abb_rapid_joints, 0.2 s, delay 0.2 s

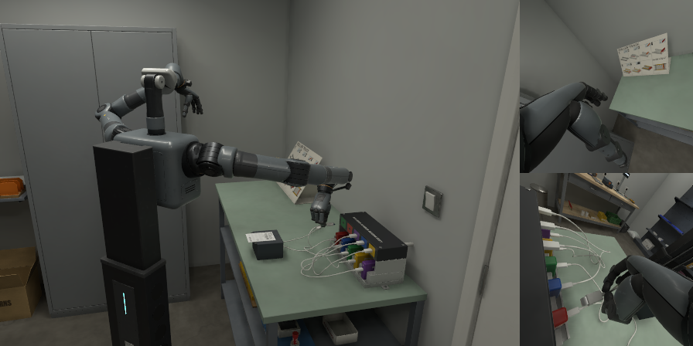R joints 43 75 -54 59 -95 111 0, 437 -517 985, 0 -10 -100, -99 12 -1, 0, tips 15 39 107, 24 51 109, 6 45 63, -14 43 56. L joints 77 81 -33 121 86 -97 58, 520 207 1385, 0 0 -100, -100 0 0, 96, tips 17 13 122, 29 -106 123, 6 -107 125, -18 -107 121. Torso joints 767. Base. Camera -961 -962 1668, 84 45 -30, 47 -88 1
T_ROB_R: MoveAbsJ [42.7,74.9,-54.2,59.3,-95.3,111.3,-0.2], vmax, fine, tool0;
T_ROB_R: g_MoveTo 0.0;
T_ROB_R: Set_thumb [14.7,39.4,107.4];
T_ROB_R: Set_index [24.2,50.8,109.3];
T_ROB_R: Set_middle [5.6,45.1,63.1];
T_ROB_R: Set_ring [-13.6,43.4,56.3];
T_ROB_L: MoveAbsJ [76.5,80.5,-33.2,121.4,85.7,-97.5,57.7], vmax, fine, tool0;
T_ROB_L: g_MoveTo 96.0;
T_ROB_L: Set_thumb [16.9,12.7,121.9];
T_ROB_L: Set_index [29.1,-106.0,123.5];
T_ROB_L: Set_middle [5.6,-106.9,124.6];
T_ROB_L: Set_ring [-18.0,-107.0,121.0];
Set_torso [766.7];
Set_base [0.0,0.0,0.0];

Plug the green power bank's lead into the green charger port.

T_ROB_R: MoveAbsJ [50.4,68.2,-59.1,43.5,-99.9,114.1,-9.0], vmax, fine, tool0;
T_ROB_R: Set_thumb [18.7,46.6,104.1];
T_ROB_R: Set_index [24.2,43.7,104.2];
T_ROB_R: Set_middle [5.6,45.1,63.0];
T_ROB_R: Set_ring [-13.5,43.4,56.2];
T_ROB_L: MoveAbsJ [76.5,80.6,-33.1,121.5,85.8,-97.5,57.7], vmax, fine, tool0;
